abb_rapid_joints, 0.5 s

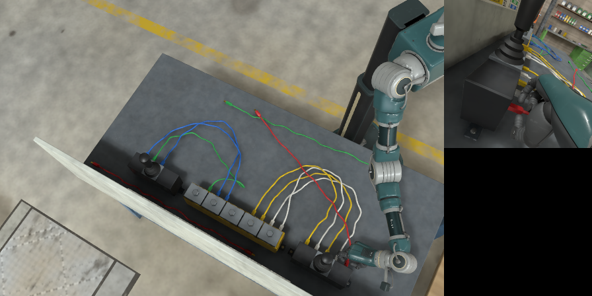R joints 32 15 22 56 -52 -107 121, 439 -533 46, -9 -36 -93, -86 -44 25, 10, tips 12 29 106, 18 64 108, 7 45 64, -10 42 57, -22 41 52. Torso joints 781. Base. Camera 483 -917 1760, -37 12 -92, 50 86 -9
MoveAbsJ [32.1,14.8,22.0,55.8,-52.2,-106.8,121.4], vmax, fine, tool0;
g_MoveTo 10.4;
Set_thumb [12.3,29.1,105.5];
Set_index [17.8,64.5,108.5];
Set_middle [6.7,44.6,64.3];
Set_ring [-10.2,42.4,57.5];
Set_little [-22.0,41.2,52.2];
Set_torso [781.3];
Set_base [0.0,0.0,0.0];

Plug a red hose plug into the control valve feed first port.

MoveAbsJ [27.6,11.0,25.2,71.5,-57.5,-112.4,112.6], vmax, fine, tool0;
g_MoveTo 13.3;
Set_thumb [17.1,26.8,106.5];
Set_index [17.0,67.2,108.1];
Set_middle [6.6,43.7,73.6];
Set_ring [-10.1,40.6,64.9];
Set_little [-21.7,40.1,57.7];
Set_torso [782.2];
Set_base [-0.2,0.2,0.0];
